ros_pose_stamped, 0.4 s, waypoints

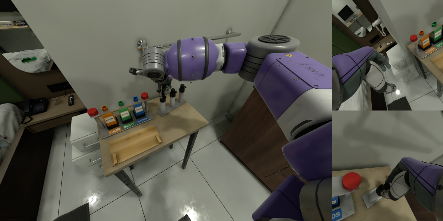R 586 -236 127, 2 -1 -100, 69 -72 3, 9, tips 15 29 124, 15 63 126, 6 43 75, -10 40 66. L 445 239 222, 1 0 -100, -100 -1 -1, 47, tips 15 -16 125, 24 -78 126, 6 -78 125, -10 -40 66. Base. Head -29 45. Camera 184 -39 456, 62 -34 -70, -48 -88 0
right_pose: {position: {x: 0.5862, y: -0.2364, z: 0.1266}, orientation: {x: 0.927, y: 0.374, z: 0.007, w: 0.011}}
right_gripper: {position: 0.0094}
right_thumb: {thumb_x: 0.0153, thumb_y: 0.0288, thumb_z: 0.1243}
right_index: {index_x: 0.0154, index_y: 0.0630, index_z: 0.1257}
right_middle: {middle_x: 0.0062, middle_y: 0.0433, middle_z: 0.0747}
right_ring: {ring_x: -0.0099, ring_y: 0.0401, ring_z: 0.0661}
left_pose: {position: {x: 0.4447, y: 0.2390, z: 0.2223}, orientation: {x: -0.709, y: 0.705, z: -0.003, w: 0.002}}
left_gripper: {position: 0.0470}
left_thumb: {thumb_x: 0.0152, thumb_y: -0.0159, thumb_z: 0.1247}
left_index: {index_x: 0.0239, index_y: -0.0779, index_z: 0.1256}
left_middle: {middle_x: 0.0062, middle_y: -0.0779, middle_z: 0.1251}
left_ring: {ring_x: -0.0098, ring_y: -0.0402, ring_z: 0.0660}
base: {forward: 0.0000, left: 0.0000, turn_left: 0.000}
head: {pan: -0.499, tilt: 0.781}

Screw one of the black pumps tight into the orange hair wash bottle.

right_pose: {position: {x: 0.5862, y: -0.2363, z: 0.1522}, orientation: {x: 0.927, y: 0.374, z: 0.007, w: 0.011}}
right_gripper: {position: 0.0000}
right_thumb: {thumb_x: 0.0168, thumb_y: 0.0455, thumb_z: 0.1191}
right_index: {index_x: 0.0179, index_y: 0.0457, index_z: 0.1194}
right_middle: {middle_x: 0.0062, middle_y: 0.0433, middle_z: 0.0722}
right_ring: {ring_x: -0.0099, ring_y: 0.0402, ring_z: 0.0631}
left_gripper: {position: 0.0466}
left_thumb: {thumb_x: 0.0150, thumb_y: -0.0157, thumb_z: 0.1244}
left_index: {index_x: 0.0238, index_y: -0.0784, index_z: 0.1256}
left_middle: {middle_x: 0.0062, middle_y: -0.0775, middle_z: 0.1250}
left_ring: {ring_x: -0.0098, ring_y: -0.0401, ring_z: 0.0655}
base: {forward: 0.0002, left: -0.0002, turn_left: -0.001}
